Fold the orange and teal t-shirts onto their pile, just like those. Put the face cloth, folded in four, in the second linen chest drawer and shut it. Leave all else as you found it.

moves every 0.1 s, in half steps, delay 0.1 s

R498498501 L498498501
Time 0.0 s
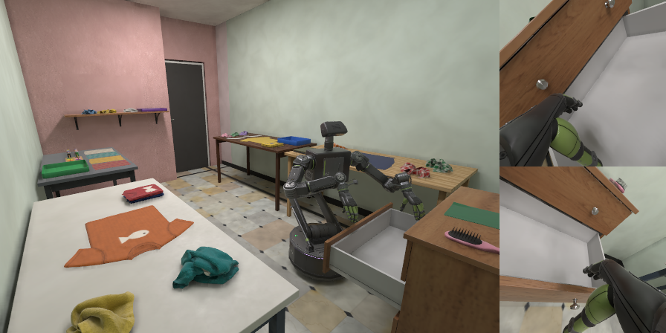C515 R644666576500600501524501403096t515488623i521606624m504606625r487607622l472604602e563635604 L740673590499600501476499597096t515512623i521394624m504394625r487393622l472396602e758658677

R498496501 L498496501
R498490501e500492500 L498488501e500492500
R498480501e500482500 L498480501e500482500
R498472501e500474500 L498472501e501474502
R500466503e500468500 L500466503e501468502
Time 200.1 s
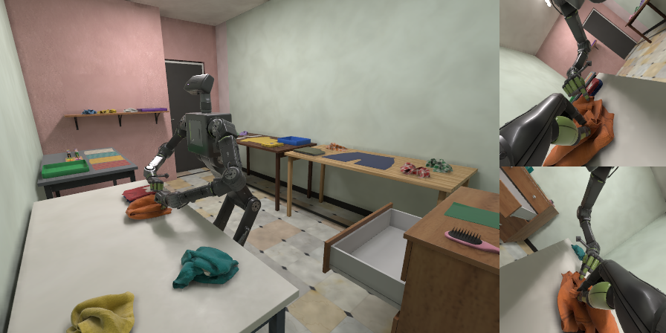C515 R370632575518580444562446443000t511544625i517553626m507545563r490541556l478542551e346588686 L383635548450580532540554426000t515460625i516446626m506455563r490459557l478459551e483584508

R487478499506500498500e485484496 L496476498500498493500
R487476499506500498500r499501500 L495474496500500493500
R486476501506502498500 L494474495500500493500
R484476499506502498500 L492476496500500493500
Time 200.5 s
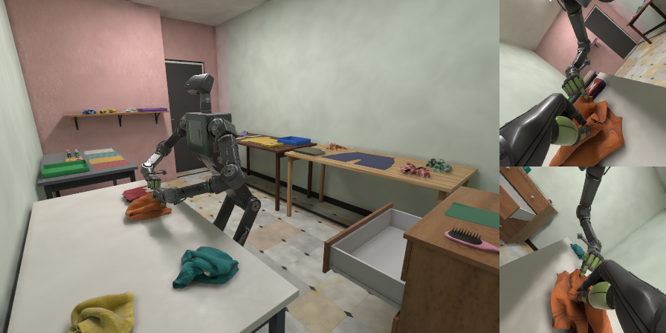C515 R367629574519582446561447441000t511544625i517553626m507545563r490543556l478542551e343584685 L382631548453582532543553427000t515460625i516446626m506455563r490457556l478459551e482580506

R487476499506500498500 L492474496501498494500
R489478498506500498500 L495476496499498496500
R490480500506500498500 L496480498499500496500
R490482500506502498500 L496480498501500494500
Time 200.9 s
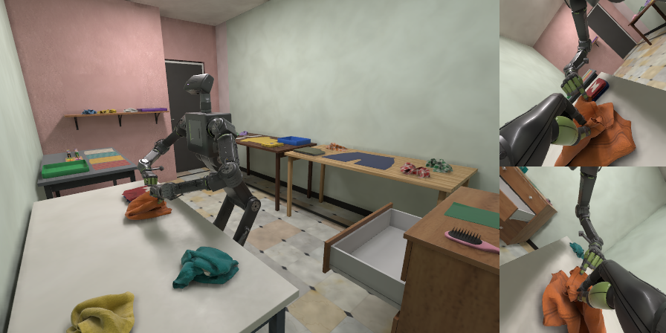C515 R364624574520584450559449438000t511544625i517553626m507545563r490543556l478542551e340581685 L380627546457584532546551427000t515460625i516446626m506455563r490457556l478459551e480577503

R491484501 L496484498
R496490501 L499490498499500498500
hold
hold
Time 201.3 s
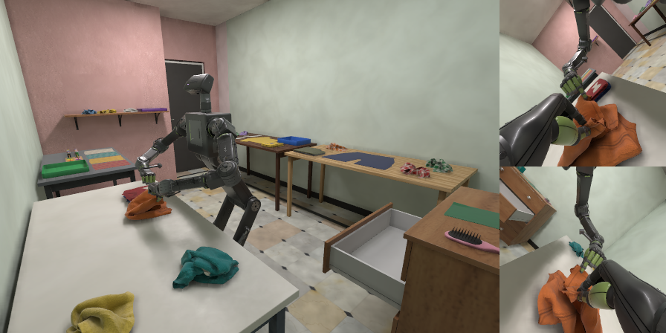C515 R362621574521586453558451436000t511544625i517553626m507545563r490543556l478542551e338579684 L379623546460586532547549427000t515460625i516446626m506455563r490457556l478459551e479576502

hold
hold
hold
R500500500
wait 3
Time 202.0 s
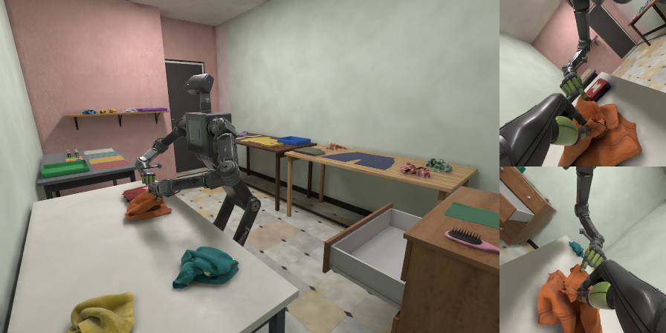C515 R362621574521586453558451436000t511544625i517553626m507545563r490543556l478542551e338579684 L379623546460586532547549427000t515460625i516446626m506455563r490457556l478459551e479576502

R496492498503500498500 L496492498500500497500
R490486497505500496500 L491484494501500494500
R485482493506500495500 L487480489502500493500
R484480492508500497500 L486478488501500492500
R482478493508500497500 L485476489503500490500
